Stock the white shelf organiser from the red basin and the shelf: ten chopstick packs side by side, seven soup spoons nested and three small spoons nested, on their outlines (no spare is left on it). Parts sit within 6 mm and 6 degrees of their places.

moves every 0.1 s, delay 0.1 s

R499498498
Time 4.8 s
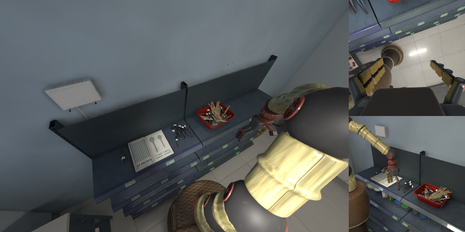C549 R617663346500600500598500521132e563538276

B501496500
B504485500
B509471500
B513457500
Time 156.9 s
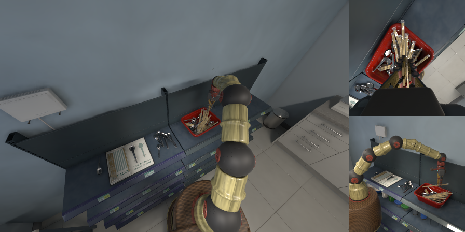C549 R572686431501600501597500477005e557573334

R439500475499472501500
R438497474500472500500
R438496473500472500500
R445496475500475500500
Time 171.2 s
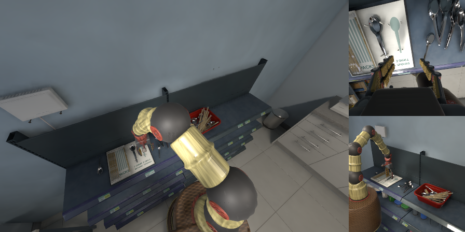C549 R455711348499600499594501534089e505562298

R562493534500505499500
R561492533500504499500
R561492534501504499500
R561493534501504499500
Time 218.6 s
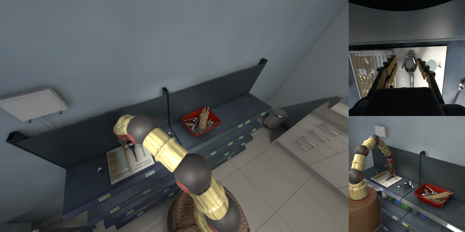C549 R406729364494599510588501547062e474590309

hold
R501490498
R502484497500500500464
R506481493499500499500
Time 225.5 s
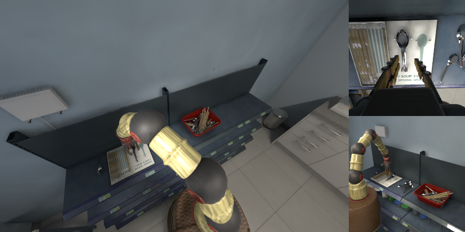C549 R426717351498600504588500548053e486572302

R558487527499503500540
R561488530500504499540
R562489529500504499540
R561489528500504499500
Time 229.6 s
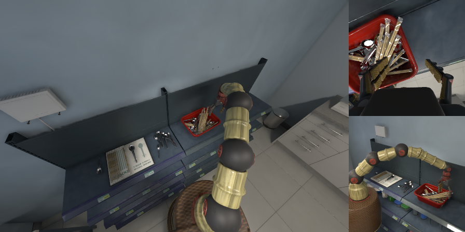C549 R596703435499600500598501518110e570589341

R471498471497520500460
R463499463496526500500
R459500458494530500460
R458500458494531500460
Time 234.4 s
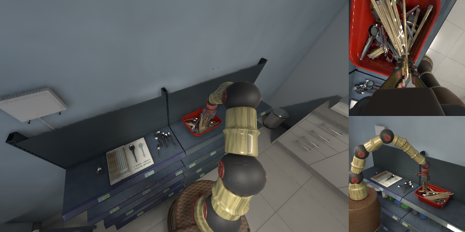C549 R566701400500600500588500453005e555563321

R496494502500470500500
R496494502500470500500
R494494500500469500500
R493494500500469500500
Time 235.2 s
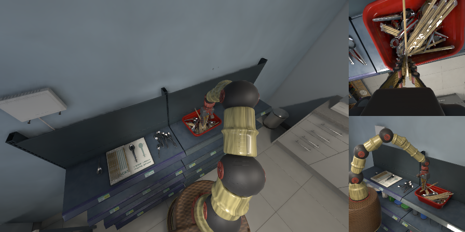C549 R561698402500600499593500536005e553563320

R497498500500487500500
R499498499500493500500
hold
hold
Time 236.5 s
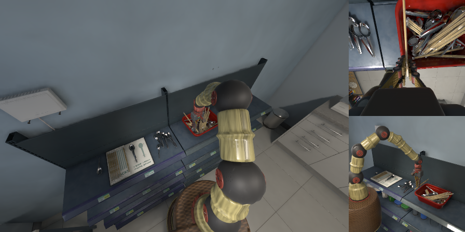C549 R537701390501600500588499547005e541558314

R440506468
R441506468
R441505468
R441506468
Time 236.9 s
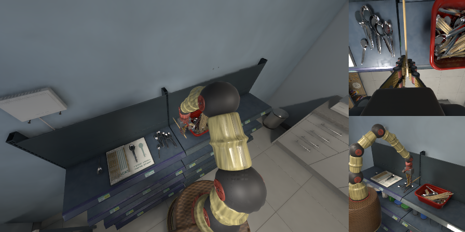C549 R512704377501600500588499547005e530557309

R441506468
R441506468
R441506468
R441506469
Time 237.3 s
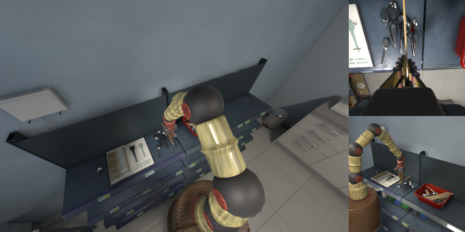C549 R487707364501600500588499547005e518557304

R441506468
R441506468500500502500
R441506468
R441505469
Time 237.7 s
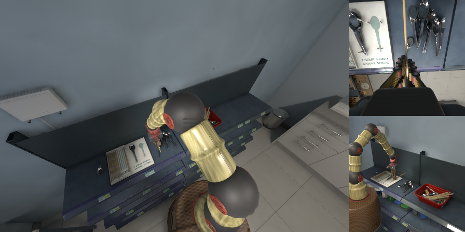C549 R463710351501600500588499547005e506560299

R441505469
R441505469
R441506468
R441506468
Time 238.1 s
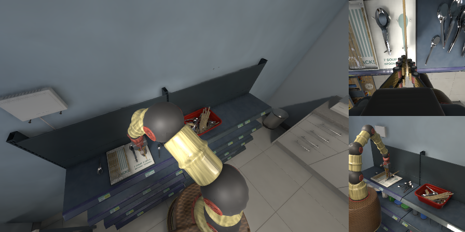C549 R438713338501600500588499547005e492564295

R441506469
R441505469
R443505470
R449505473
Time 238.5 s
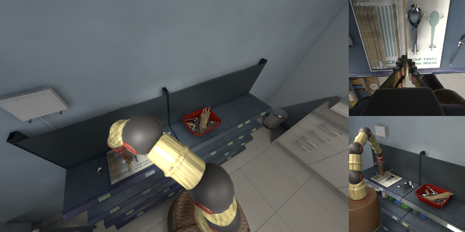C549 R414716325501600500588499547005e479571289

R458506478
R471510484
R482513490
R492516495
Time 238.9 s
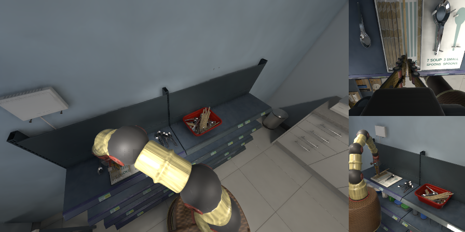C549 R401721318501600500588499547005e471578287

R497515498
R500509499
hold
hold
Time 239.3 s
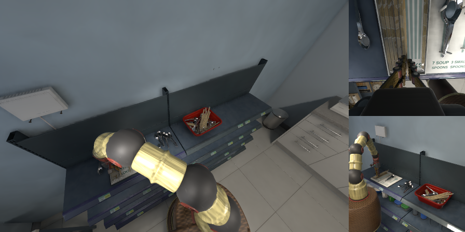C549 R399726317500600500588500547005e468582287

hold
hold
hold
hold
hold
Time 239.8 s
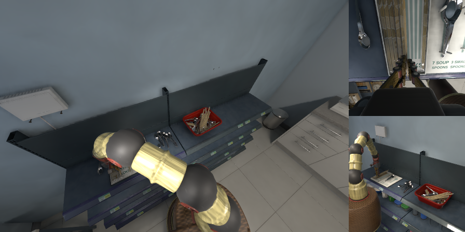C549 R399725318500600500588500547005e468582287

R503497499
R504497500
hold
hold
hold
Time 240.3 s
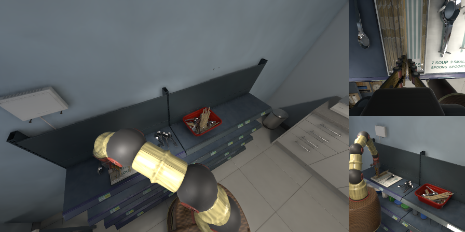C549 R400725318500600500588500547005e468581287

R501499499501499497500
R502500499502499494500
R503501500503500491500
R504503500504500490500
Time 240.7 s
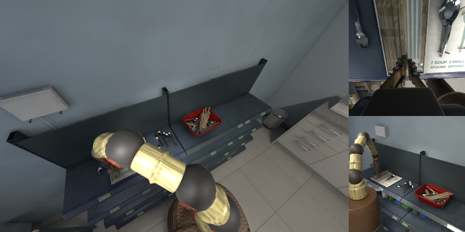C549 R400726318506600501588494547005e465584287

R503505501503500492500
R503508500502500495500
R503509500
R503507499501500499514
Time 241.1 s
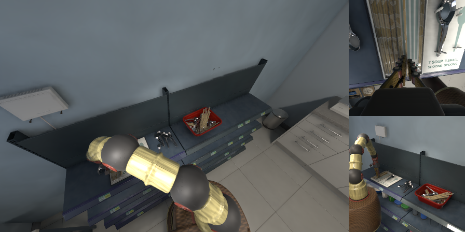C549 R401729319516599505587483547005e462589286

R502503499
hold
hold
hold
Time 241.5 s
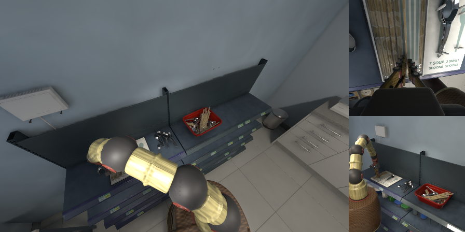C549 R401731318517598506587483547005e461590286

hold
hold
hold
R502497499
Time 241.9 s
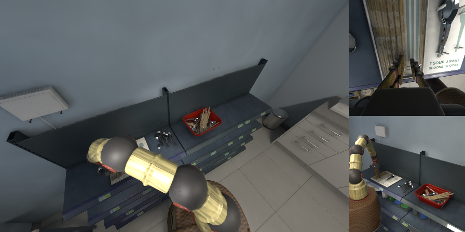C549 R401731319517598506587483547020e461590286

R502490499
R501483499
R501480499
R502482499
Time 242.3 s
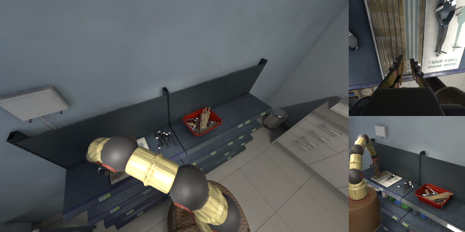C549 R401727318517598506587483547020e463586286

R501488500
hold
hold
hold
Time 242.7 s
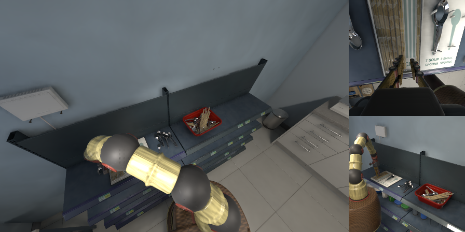C549 R401723319517598506587483547020e463585286

hold
hold
hold
R504489500
R509481504500500500540
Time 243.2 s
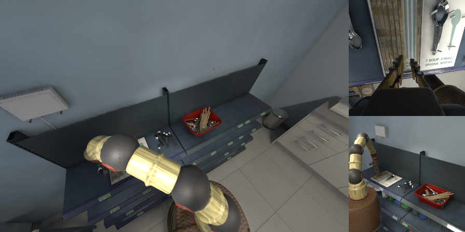C549 R401723319517598506587483547020e464584285

R520478513500503501540
R534483522500506502540
R546487531500508502540
R552490536500509502540
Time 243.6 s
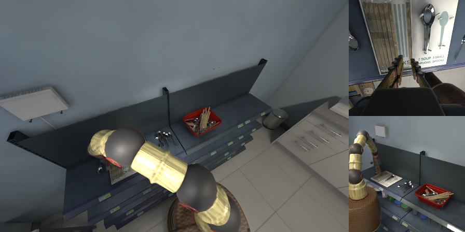C549 R411716326515599505589485542030e474576290

R555491537500509502540
R555492537500509501540
R555492537500509501540
R555491537501509501540
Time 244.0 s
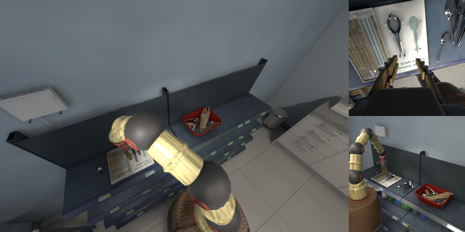C549 R433713341512599502595488530065e486569297

R555491537501509501540
R555491538501509501500
R555491538500510501500
R556491538500510501500
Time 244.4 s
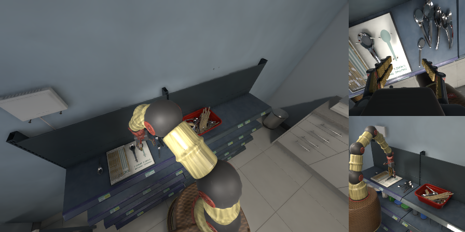C549 R455710358510600501598490517101e500565305

R556492538501509501500
R555492538501509502500
R555491537501509502500
R555491538501509501500
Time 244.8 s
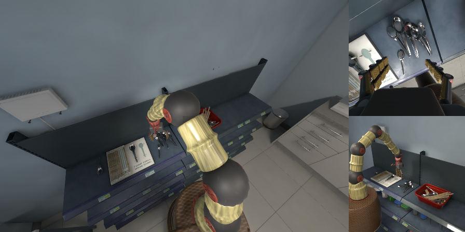C549 R477708373506600500600494503110e513563311

R555491538501509501500
R555492538500509501500
R555492538500509501500
R556492538501509501500
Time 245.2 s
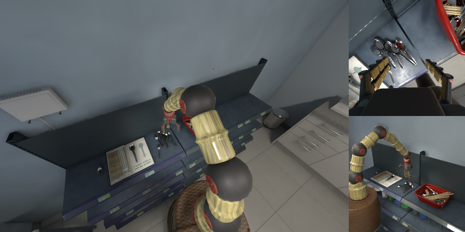C549 R500705390503600499599496490110e524564319

R556492538501509501500
R556493538501510501500
R555496538501509501500
R555497538501508501500
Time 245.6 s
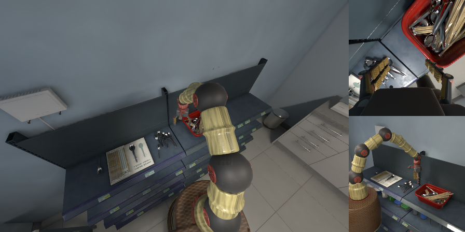C549 R522702406501600499597499476110e536568326

R555499537501506500500
R553501536
R546502531501501500500
R538501526
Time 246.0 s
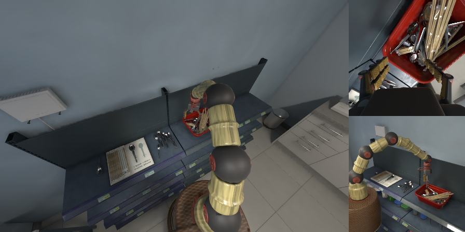C549 R544703421499600499595500469110e546576335

R528500519
R518499512
R508499504
R502498500501500499500
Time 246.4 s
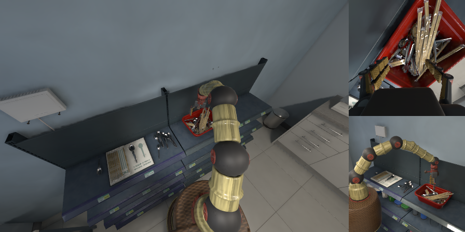C549 R555704429499600499595501469110e550580338

hold
hold
hold
hold
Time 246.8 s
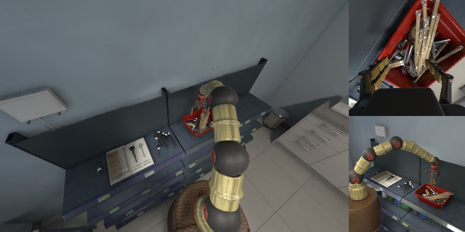C549 R555704429499600500595500469110e551580338

R498499498
R497499498
hold
hold
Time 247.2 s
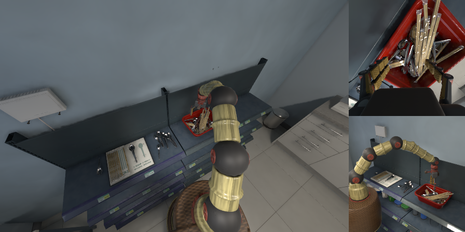C549 R555704429500600500595500469110e550580338

hold
R505500506503500497460
R512502514505501493460
R516504519507502491460
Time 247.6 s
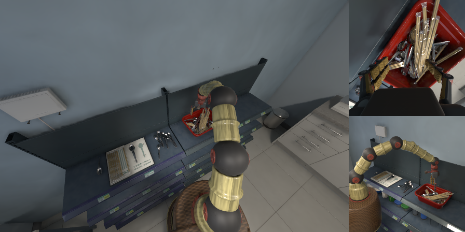C549 R557705432504600503595497469110e550581339

R518504523508502489500
R519504524509501488460
R519504523509501489460
R516503519508501491460
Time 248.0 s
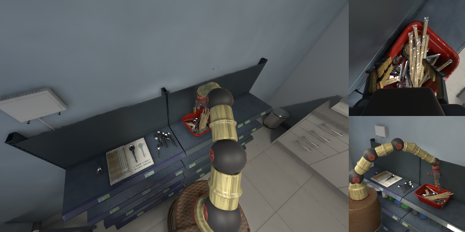C549 R565707442519597514593487465085e549585341

R512502514507501492460
R506499508504500495460
R501498501502500498460
R500497499501500500466
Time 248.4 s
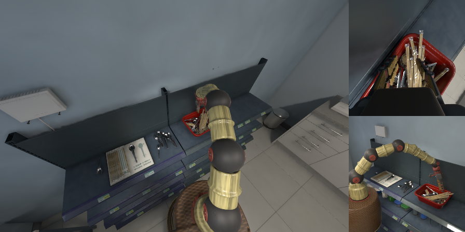C549 R568708447526595519592482464048e548587342

hold
hold
hold
R502502499500499502500
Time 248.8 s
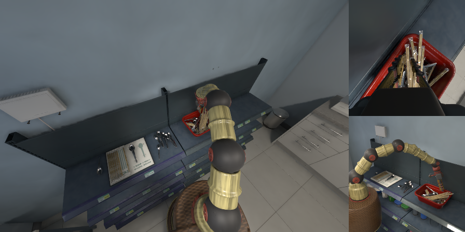C549 R568708447526595520592483464023e548587342

R504505500501499505500
R506508501501498508500
R507510502501498509500
R507513502501498506500
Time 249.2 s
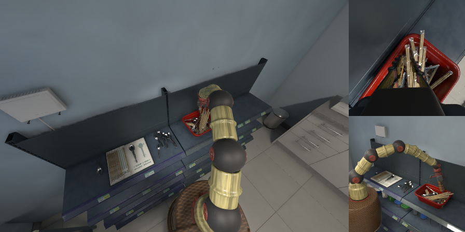C549 R570712448516597521594492466024e553589343

R504514502
R501513501
R500509501
R500503500
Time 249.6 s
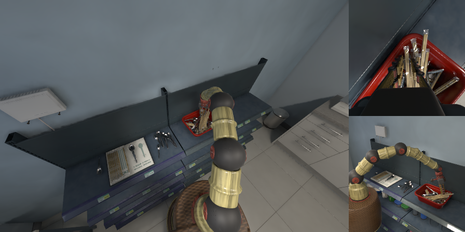C549 R572718449514597521594494467024e554593345

hold
hold
R500498498500500500477
hold
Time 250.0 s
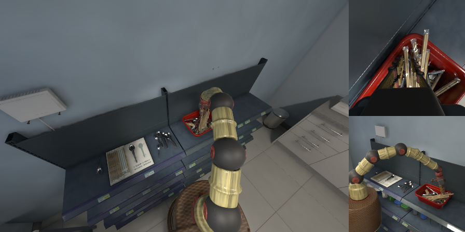C549 R572718449514597521594494467024e554594346

hold
hold
hold
hold
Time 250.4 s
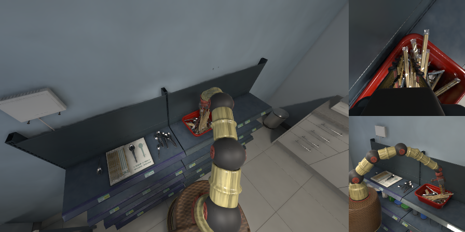C549 R572718449514597521594494467017e554594345

hold
hold
hold
hold
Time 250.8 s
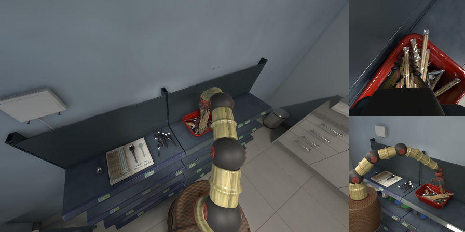C549 R572718449514597521594494467012e554594345

hold
hold
hold
hold
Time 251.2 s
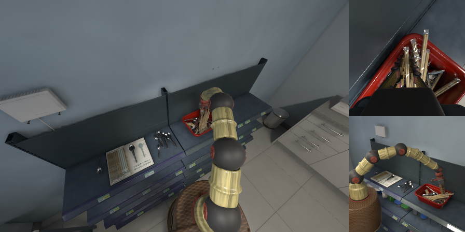C549 R572718449514597521594494467012e554594345

R499497498
hold
hold
hold
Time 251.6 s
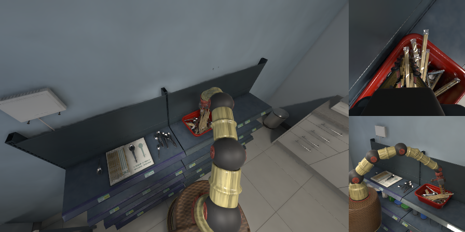C549 R572718449514597522594494467012e554593345

hold
R498489495505500498500
R497480493510500497500
R498473496512500496500
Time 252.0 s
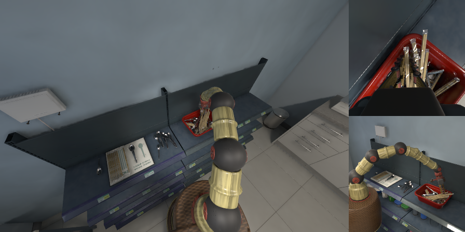C549 R571715447516595528594494466012e553588341

R500474502510500497500
R504478513505500498500
R507482520
R506482516497500501500
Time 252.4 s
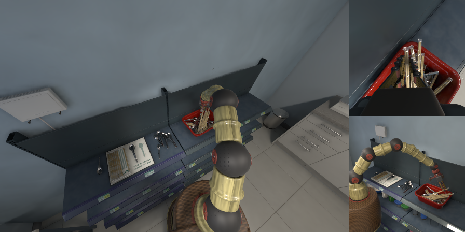C549 R573706453519591536594495466012e553585341

R503479506493500504500
R499479497485500508500
R494482491478499511500
R486487487477494512500
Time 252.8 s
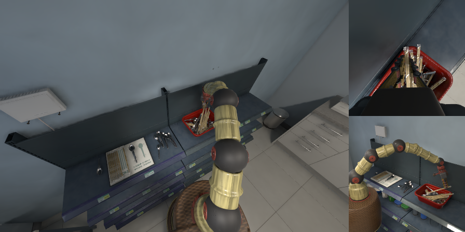C549 R573699454509598518594497467012e556588345

R477490482481489510500
R464492472488482505500
R451493462495477501500
R444493456499474500500
